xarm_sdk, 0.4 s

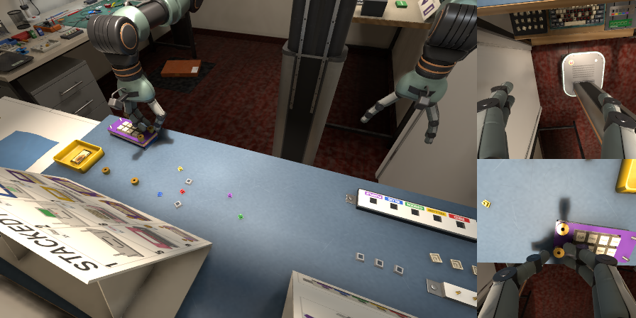R 375 -351 54, 0 0 -100, 8 -100 0, 21, tips 0 -19 145, 12 18 147, -12 18 147. L 173 263 62, -1 -1 -100, -13 -99 1, 126, tips 0 75 145, 12 -74 147, -12 -74 147. Base. Camera 749 74 471, -61 -27 -75, -37 93 -3
right.set_servo_cartesian([374.7, -350.5, 53.9, -179.8, 0.1, 4.7])
right.set_gripper_position(139)
right.move_thumb(0.0, -19.4, 145.2)
right.move_index(11.5, 18.3, 146.7)
right.move_middle(-11.5, 18.3, 146.6)
left.set_servo_cartesian([172.8, 263.0, 62.2, 179.6, 0.4, -7.5])
left.set_gripper_position(850)
left.move_thumb(0.0, 75.1, 145.4)
left.move_index(11.5, -74.1, 146.5)
left.move_middle(-11.5, -74.1, 146.5)
base.move(0.0, 0.0, 0.0)

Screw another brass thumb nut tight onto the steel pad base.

right.set_servo_cartesian([372.1, -352.0, 54.2, -180.1, -0.3, 57.9])
right.set_gripper_position(135)
right.move_thumb(0.0, -19.5, 145.2)
right.move_index(11.5, 18.5, 146.8)
right.move_middle(-11.5, 18.3, 146.7)
left.set_servo_cartesian([172.8, 262.8, 62.3, 179.5, 0.4, -7.5])
base.move(0.0, 0.1, 0.0)
